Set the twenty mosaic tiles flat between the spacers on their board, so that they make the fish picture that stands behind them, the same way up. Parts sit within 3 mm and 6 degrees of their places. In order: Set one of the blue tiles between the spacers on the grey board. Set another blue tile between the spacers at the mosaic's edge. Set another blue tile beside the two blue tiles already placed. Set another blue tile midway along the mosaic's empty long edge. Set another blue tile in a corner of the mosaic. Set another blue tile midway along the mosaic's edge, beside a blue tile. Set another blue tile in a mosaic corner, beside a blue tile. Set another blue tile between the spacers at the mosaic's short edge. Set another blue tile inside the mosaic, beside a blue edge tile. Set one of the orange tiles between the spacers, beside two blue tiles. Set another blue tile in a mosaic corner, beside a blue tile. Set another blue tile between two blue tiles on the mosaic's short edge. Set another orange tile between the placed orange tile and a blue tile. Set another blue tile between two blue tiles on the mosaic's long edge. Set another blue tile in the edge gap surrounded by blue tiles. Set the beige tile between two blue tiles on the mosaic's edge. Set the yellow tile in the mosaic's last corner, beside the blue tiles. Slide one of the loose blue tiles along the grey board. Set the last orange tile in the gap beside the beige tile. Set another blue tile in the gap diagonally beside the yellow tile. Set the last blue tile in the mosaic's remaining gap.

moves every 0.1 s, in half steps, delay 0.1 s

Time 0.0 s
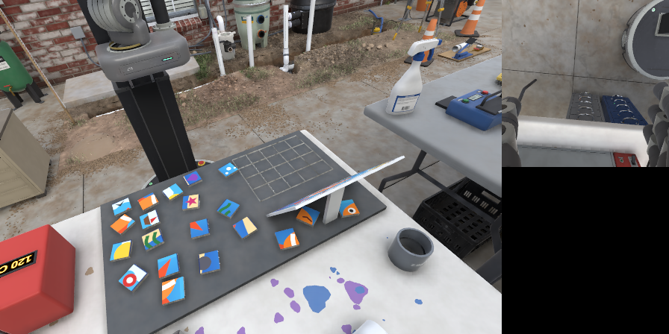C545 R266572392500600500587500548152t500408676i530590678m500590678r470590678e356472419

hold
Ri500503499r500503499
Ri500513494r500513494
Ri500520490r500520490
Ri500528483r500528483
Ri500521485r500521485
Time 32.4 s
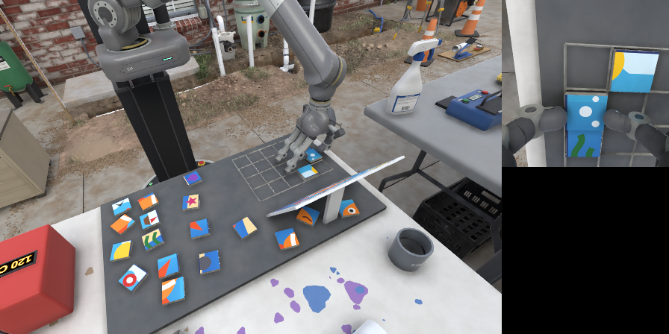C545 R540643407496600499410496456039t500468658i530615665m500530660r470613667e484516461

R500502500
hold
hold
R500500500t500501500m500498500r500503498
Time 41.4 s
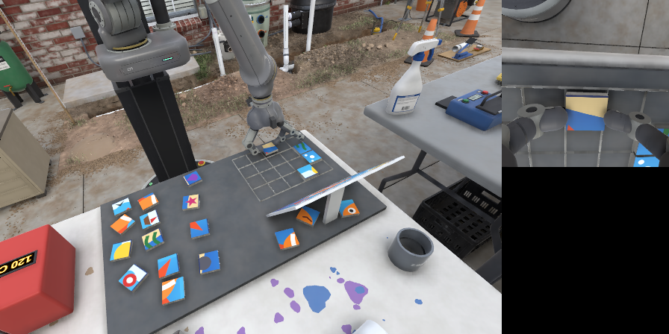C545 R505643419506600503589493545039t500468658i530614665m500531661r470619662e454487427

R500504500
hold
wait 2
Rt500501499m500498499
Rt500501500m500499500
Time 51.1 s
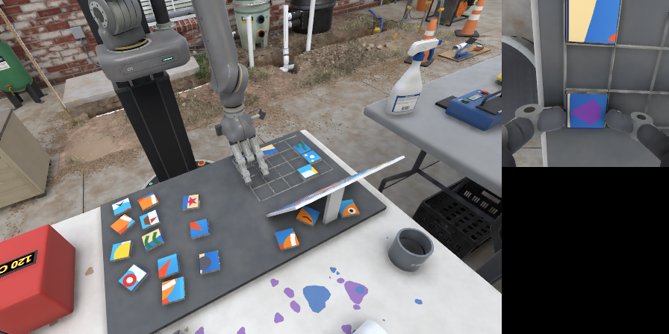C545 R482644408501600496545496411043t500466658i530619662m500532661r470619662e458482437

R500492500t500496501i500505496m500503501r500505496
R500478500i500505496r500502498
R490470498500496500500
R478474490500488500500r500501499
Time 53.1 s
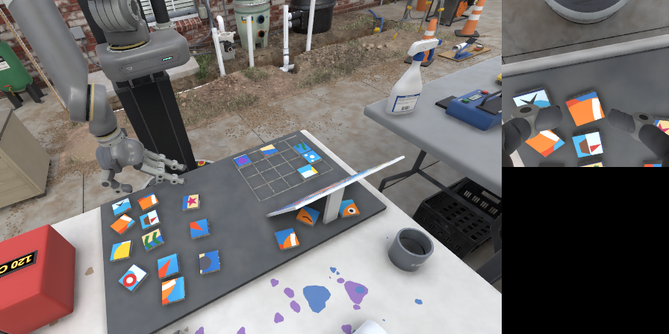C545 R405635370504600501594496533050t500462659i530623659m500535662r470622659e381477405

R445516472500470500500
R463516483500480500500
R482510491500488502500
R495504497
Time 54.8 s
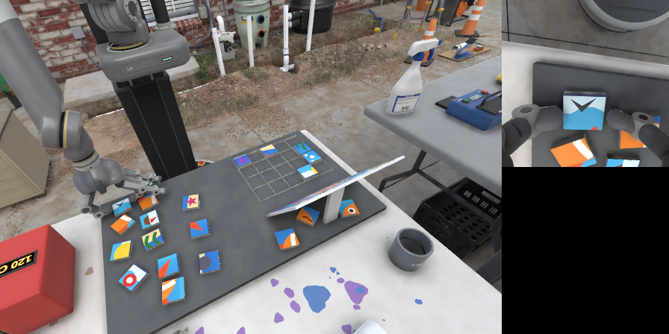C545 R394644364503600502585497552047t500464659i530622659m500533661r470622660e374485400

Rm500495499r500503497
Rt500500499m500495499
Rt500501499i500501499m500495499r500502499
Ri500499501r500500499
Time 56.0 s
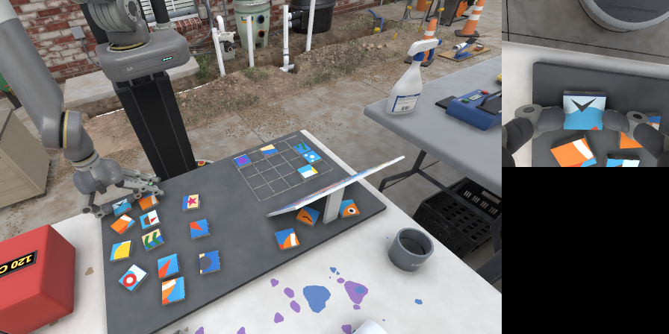C545 R394644364503600502585496552039t500466658i530619662m500528661r470615664e374485400

R502472500500502500500
R516472504500514500500
R534480506500528500500
R560484508500544500500
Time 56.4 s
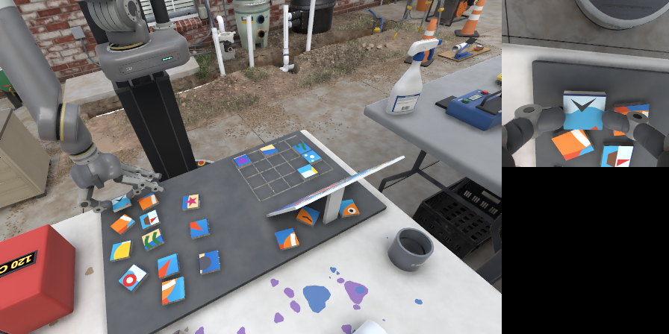C545 R396639365503600502589496546039t500466658i530619662m500528661r470615665e375482402

R582484512500558500500
R599484516500570502500
R611486519500576502500
R613490517500578500500
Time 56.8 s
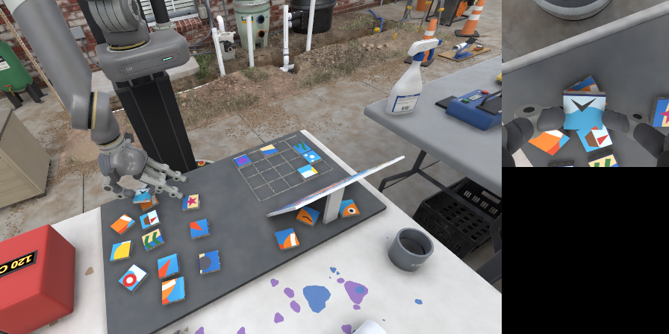C545 R416636368503600500600497499039t500466658i530619662m500528661r470615665e392477404

R609492516500578500500
R609494516500580500500
R613496517500580500500
R615496518502580500500
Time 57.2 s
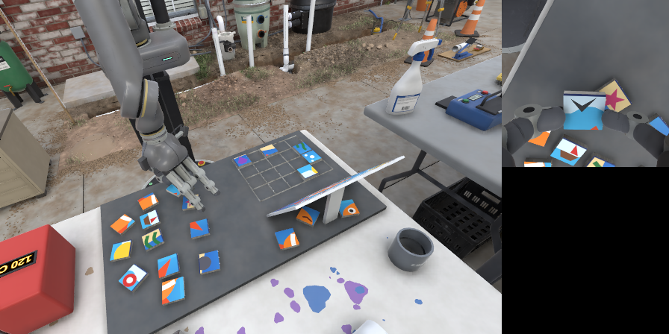C545 R444634372502600498576498435039t500466658i530619662m500528661r470615665e422476412

R615498518502580500500
R615500518500580500500
R615500518500582500500
R615502518500582500500
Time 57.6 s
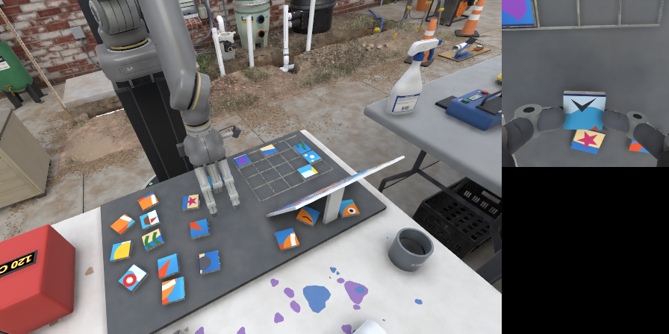C545 R466634376500600499529499404039t500466658i530619662m500528661r470615665e439479419

R615504518500580500500
R613506517500580500500
R613508517498580500500
R613510517499582498500
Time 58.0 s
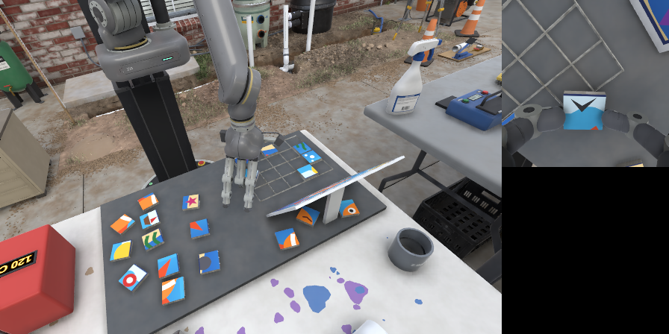C545 R492635379499600499466499406039t500466658i530619662m500528661r470615664e459488432

R611512517500580498500
R598514513500570498500
R580516511499558498500
R555516509499542498500
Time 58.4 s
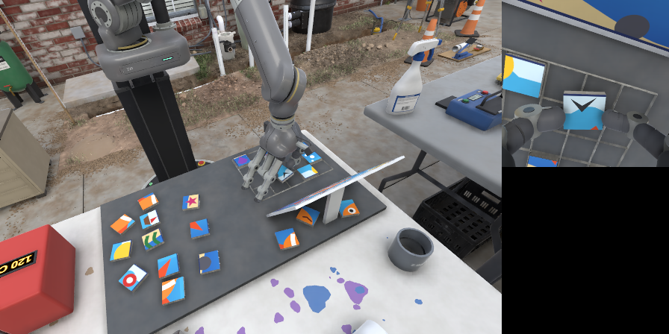C545 R515638383499600500420499440039t500466658i530619662m500528661r470615664e474502443

R534514506499526498500
R515508499500512498500
R504502499500504500500
hold
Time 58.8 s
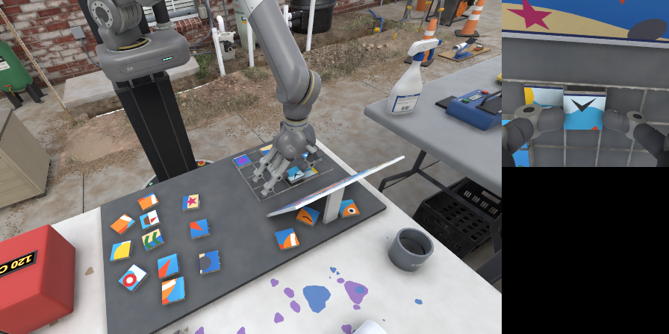C545 R522641384500600500411500455039t500466658i530619662m500528661r470615664e478509447

hold
R498506500500500498500
R496512499
R498512500
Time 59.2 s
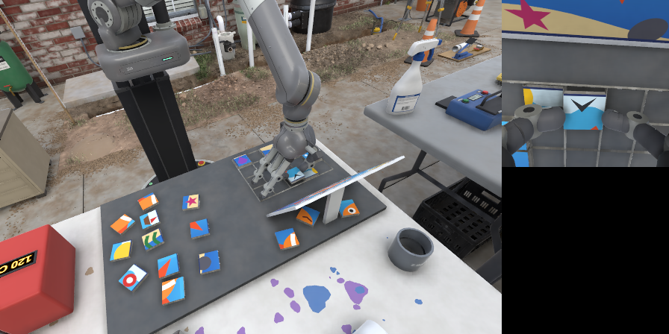C545 R522642384500600500411500455039t500466658i530619662m500528661r470615664e478510446

R500510500
hold
hold
hold
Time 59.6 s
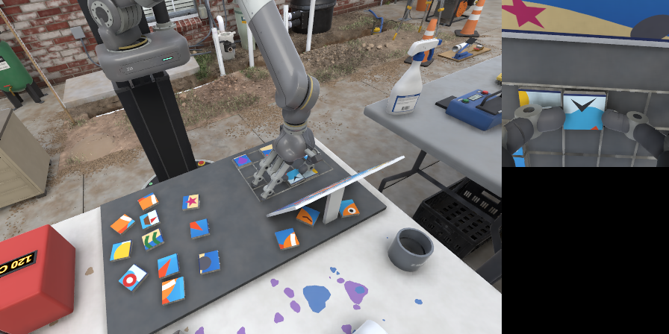C545 R522644384500600500411500455039t500466658i530619662m500528661r470615664e478511446

hold
R500500498500502500500
R499500496
hold
hold
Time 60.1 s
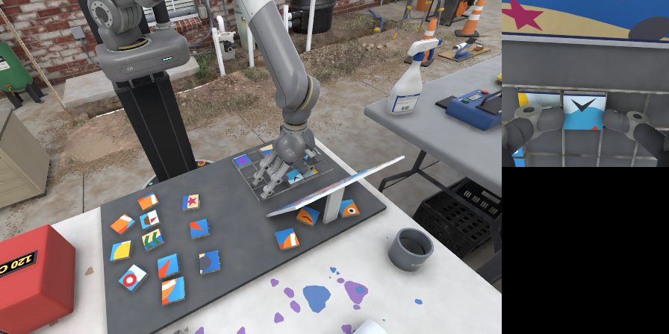C545 R522644383500600500410500456039t500466658i530619662m500528661r470615664e478511446

hold
Rt500501500m500498499
Rt500501500m500499500
Rt500498500m500502500
Rt500497500m500503500
hold
Rt500500499i500502498m500503500r500504497
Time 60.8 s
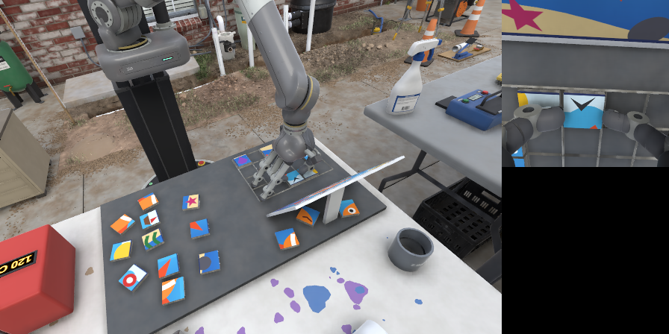C545 R522644384500600500410500456042t500465658i530619662m500530661r470615664e478511446

Rt500501500i500504497r500507495
Rt500502500i500504496r500508494
Ri500505496m500500499
Rr500503497
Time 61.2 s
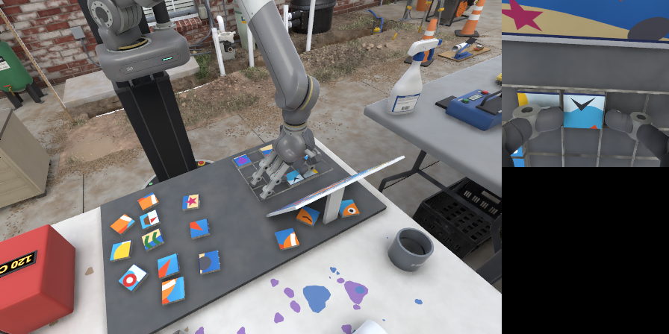C545 R522644383500600500410500456045t500465658i530621660m500532661r470621660e478511446

hold
R500490500t500497502m500503502
R500476500r500501499
R493470496m500503501
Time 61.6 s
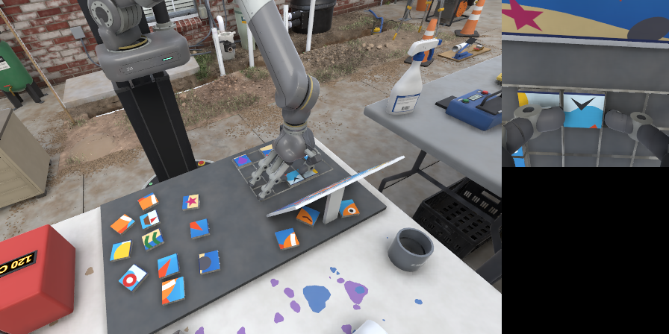C545 R522643383500600500410500456044t500465658i530625657m500532660r470624657e478510446

R478476490500500502500
R456480479
R432480467
R411482458500498500500
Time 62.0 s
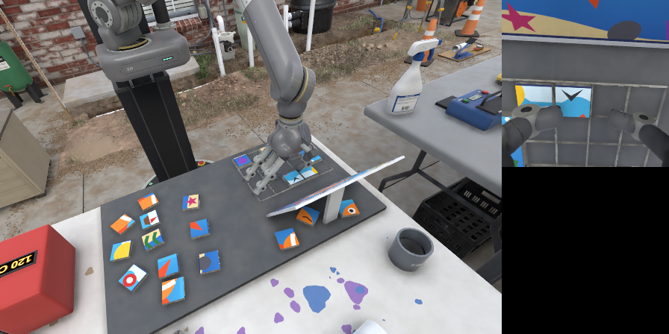C545 R515637380500600499410499456049t500463660i530625657m500535661r470624657e474503444

R401484451
R395488448500498502500
R391492447499498504500
R391494447500498502500
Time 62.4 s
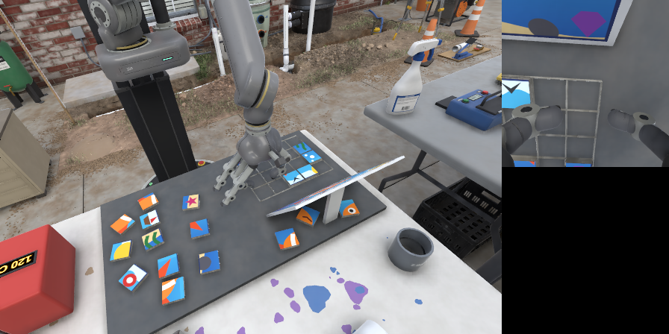C545 R492634369499600499411499454049t500463660i530625657m500535661r470624657e466495435

R391496447500498502500
R391498447500498502500
R393500447500496502500
R391502447
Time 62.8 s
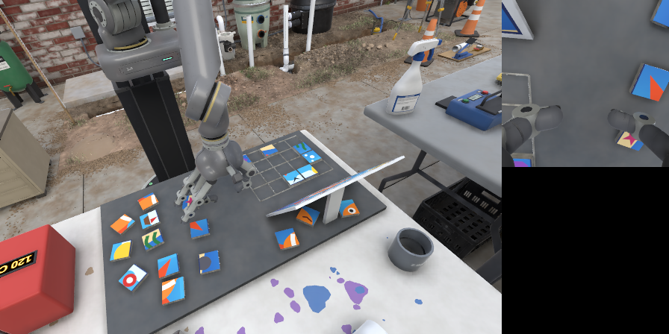C545 R471633358498600499412498453049t500463660i530625657m500535661r470624657e458492426

R391504447500498502500
R391508447
R393512447500498502500e456514452
R400514453
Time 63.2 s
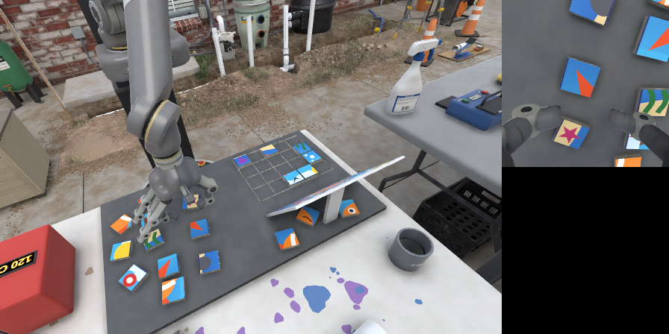C545 R447634346498600499413497451049t500463660i530625657m500535661r470624657e447492414

R417516461500498502500
R440516469
R460516480
R478510490498500501500
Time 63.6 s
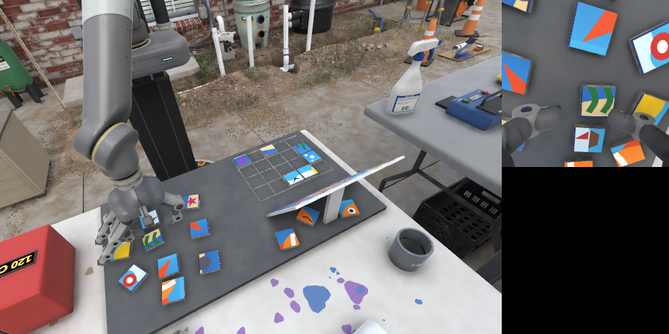C545 R428637337497600499414497450049t500463660i530625657m500535661r470624657e438496405

R493504496
R500500500
hold
hold
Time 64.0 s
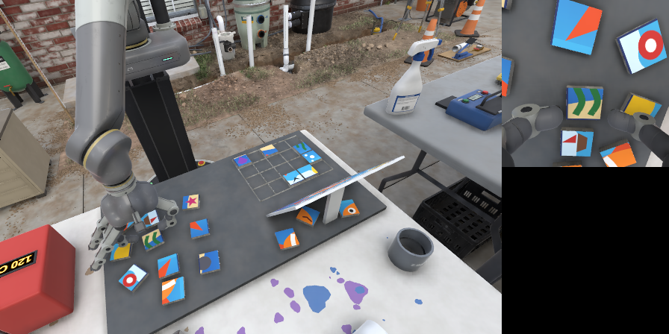C545 R425639336496600498414496449049t500463660i530625657m500535661r470624657e437497404

R502512500
R502526500
R500528500
R500520500
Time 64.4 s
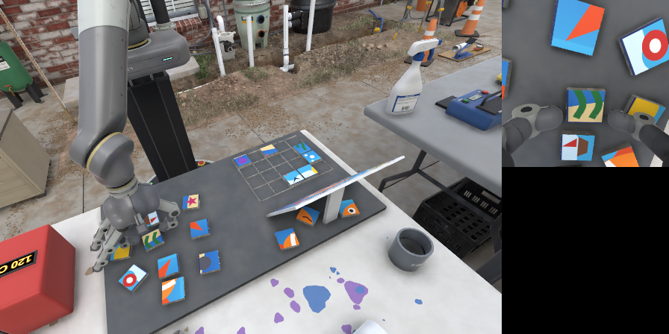C545 R425642336496600498414496450049t500463660i530625657m500535661r470624657e437499403

hold
R501502502
hold
R500500500
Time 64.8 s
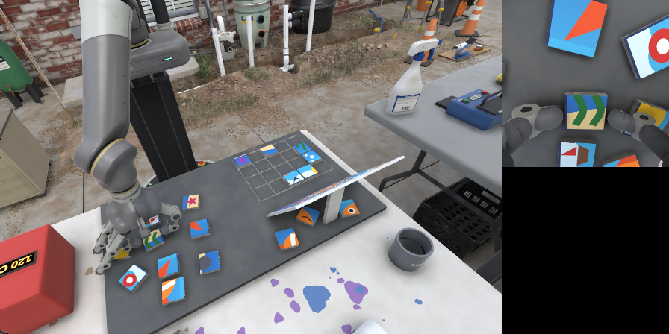C545 R425644336496600498414496450049t500463660i530625657m500535661r470624657e437501402

Rt500504498m500496499
Rt500505498m500495499
hold
Rm500494499
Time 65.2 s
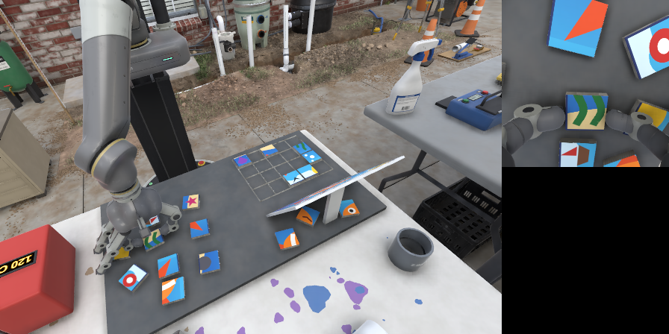C545 R425644336496600498414496450042t500466658i530625657m500531661r470624657e437501402

Rt500506500m500494500
Rt500503500i500499501m500498499r500499501
Ri500496503r500497503
Rt500503499i500495504r500496504
Ri500495504r500494505
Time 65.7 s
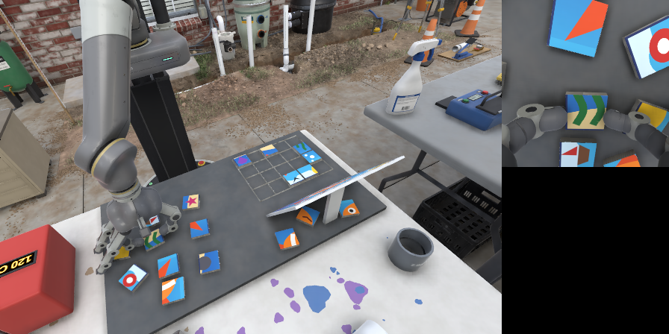C545 R425644336496600498414496450039t500468658i530623658m500530661r470623658e437501402

Ri500495504m500497499r500494505
hold
R500498500i500496503r500496503
R500484500
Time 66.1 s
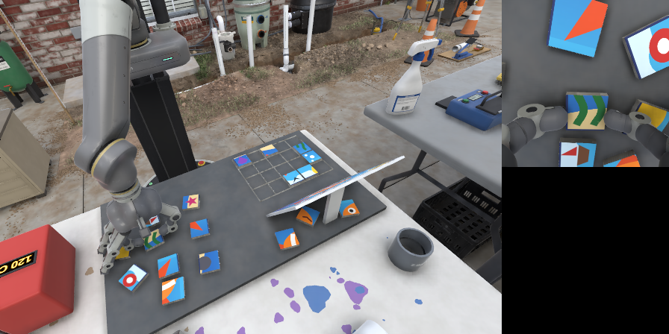C545 R425644336496600498414496450039t500468658i530617664m500531661r470617664e437501402

R501470502
R512472511
R525480525
R544484539
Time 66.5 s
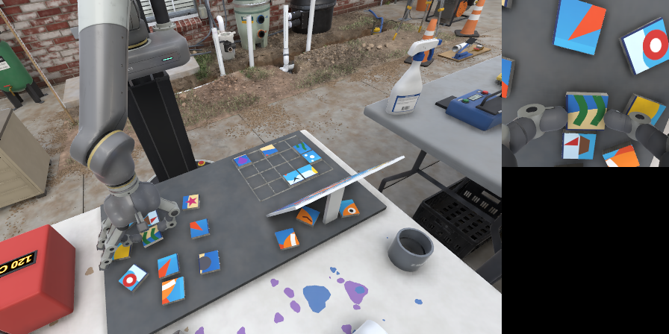C545 R426640337496600498414496450039t500468658i530615665m500531661r470615665e438497404

R561484554500502500500
R572486567
R581488573500502502500
R584490576
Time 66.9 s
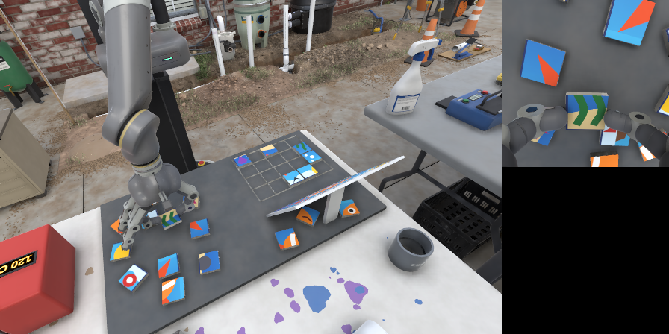C545 R441636351496600497413495451039t500468658i530615665m500531661r470615665e448490417

R584492576
R584492576502502500500
R583494576
R582498578
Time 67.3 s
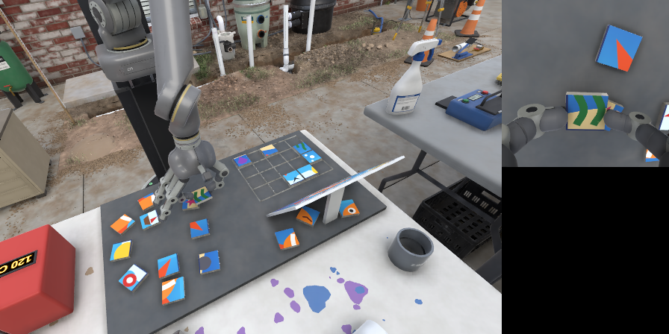C545 R458634366495600497413495452039t500468658i530615665m500531661r470615665e455487428

R584498576500500500500
R584498576500502500500
R584500578
R584502578
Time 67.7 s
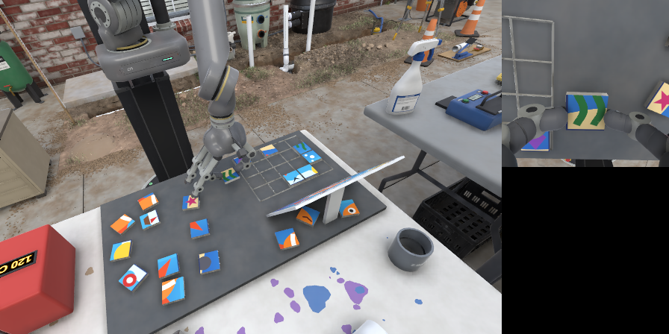C545 R477634383495600497412494453039t500468658i530615665m500531661r470615665e464487443

R583502576
R583504576500502502500
R584504576
R584506576
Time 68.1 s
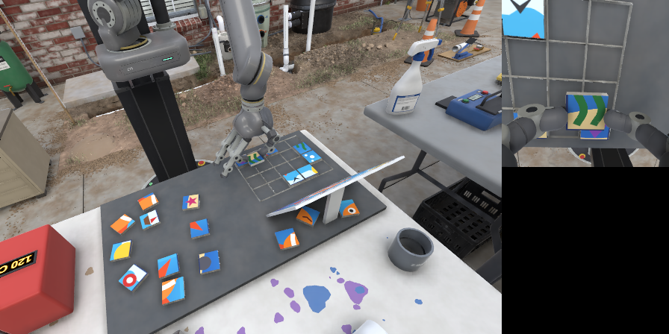C545 R495634400494600497412493454039t500468658i530615665m500531661r470615665e471489459

R583508576
R583510576500502498500
R581512573
R571514565500500500500
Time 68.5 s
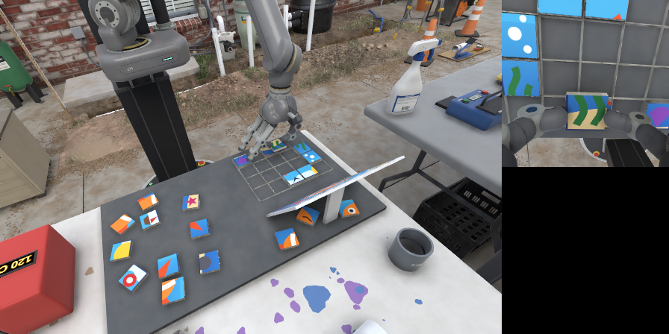C545 R514636418494600497411493455039t500468658i530615665m500531661r470615665e477495473

R555514552
R539514536
R524512520500502498500
R510508509
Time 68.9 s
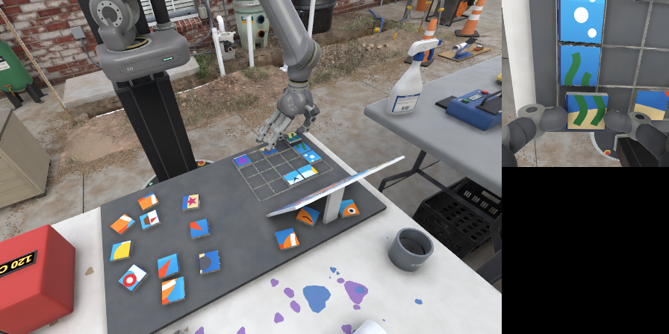C545 R527639430493600497411493455039t500468658i530615665m500531661r470615665e480502481

R503500503
hold
hold
R500508498498500500500
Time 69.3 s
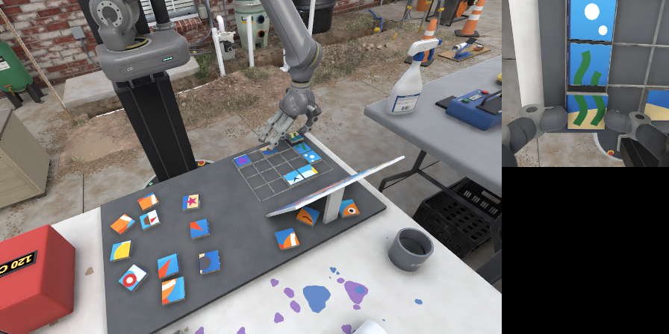C545 R528640431494600497411493456039t500468658i530615665m500531661r470615665e481503481

R501516496
R500516498498500500500
R499512498
hold
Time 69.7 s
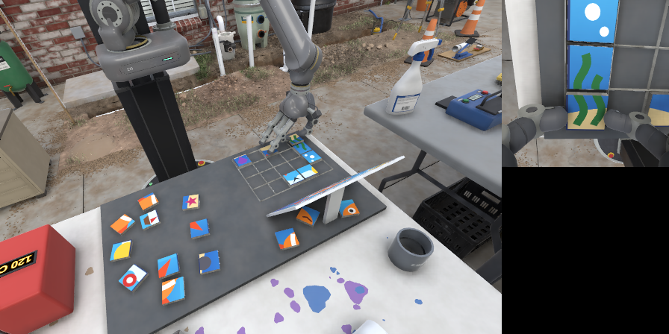C545 R529643430494600496411493456039t500468658i530615665m500531661r470615665e481505481

hold
hold
R500500502t500501499m500499499
Rt500499500m500499500
R500500500t500498500m500502500
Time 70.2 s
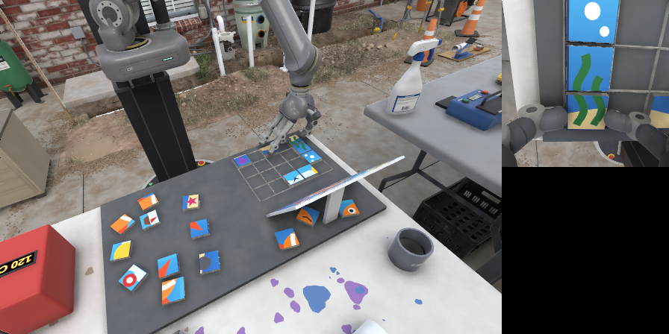C545 R529644430494600496411493456039t500468658i530615665m500531661r470615665e482505481

hold
Rt500498500i500504497r500504497
Ri500507495r500507495
Ri500508494r500508494
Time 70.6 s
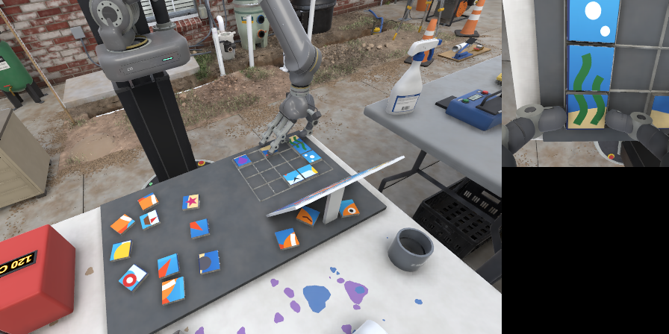C545 R529644430494600496411493456042t500467658i530615664m500532661r470615665e482505481

Ri500505495m500499500r500506495
hold
Ri500502498r500502498
Ri500505496
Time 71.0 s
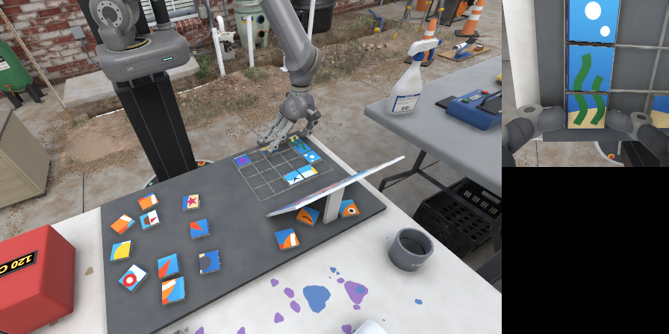C545 R529644430494600496411493456043t500466658i530621661m500532661r470623658e482505481

R500490500t500496501i500505496m500504501
R500476500r500503497
R494470492m500503501r500503497
R482476479i500501499
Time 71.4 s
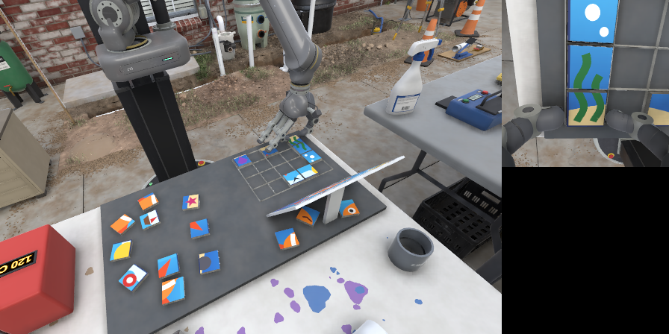C545 R529641430494600495411493456048t500463659i530624658m500535661r470622659e480502482

R470484462500502500500
R456484444
R443484429500502500500i500502498r500504496
R434486414500504500500
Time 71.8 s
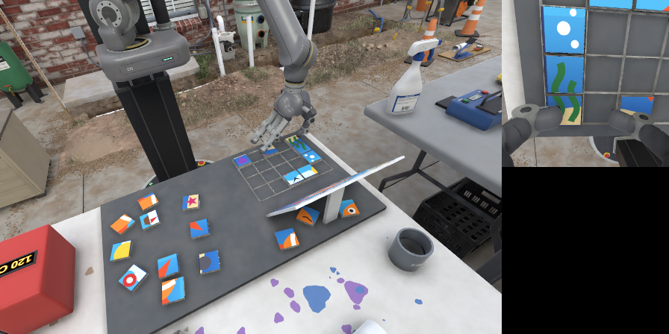C545 R522637422494600495410493456050t500462659i530623658m500535662r470622659e479498477

R430488409502504500500
R428490408
R428492408500502500500
R428492408500504500500
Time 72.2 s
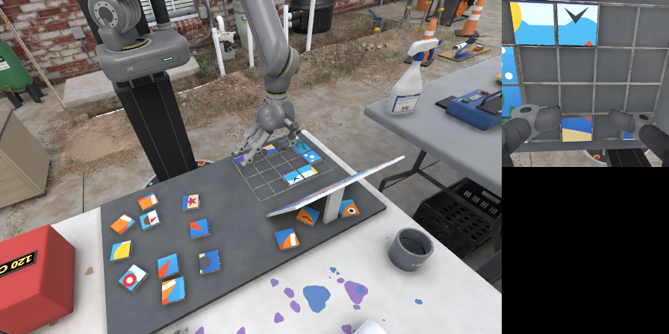C545 R507634403494600496409493458050t500462659i530623659m500535662r470622659e475494463

R428494408500504500500
R428496408500504500500
R428498408
R428500408500502498500
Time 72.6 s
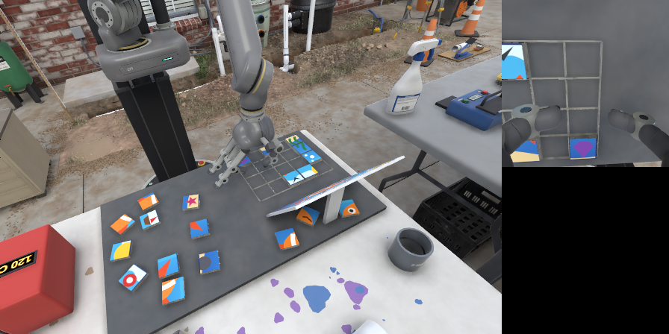C545 R489633379495600497408494461050t500462659i530623659m500535662r470622659e468492444

R428500408500504498500
R428500408500504500500
R430502409
R430502409500502500500
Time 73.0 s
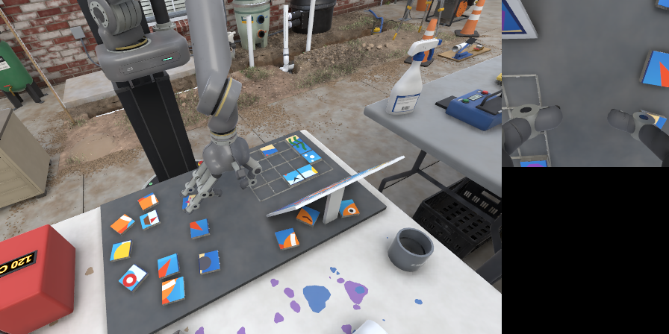C545 R475633361495600498407495463050t500462659i530623659m500535662r470622659e463494431

R427504410500504500500
R428506408500504498500e466532438
R430510409e464538438
R430512409498504500500e458540436
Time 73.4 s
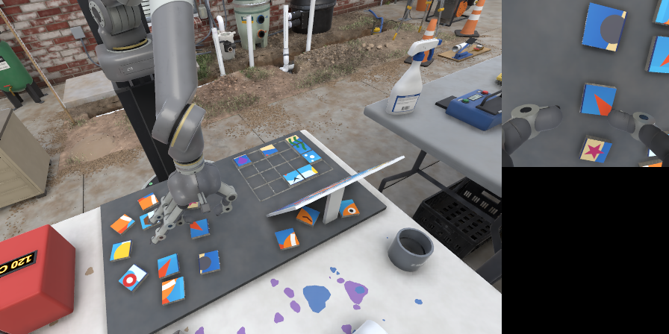C545 R459634341496600499407496465050t500462659i530623659m500535662r470622659e455501416

R434512416
R443512431500502500500
R459512449500502500500
R474514465
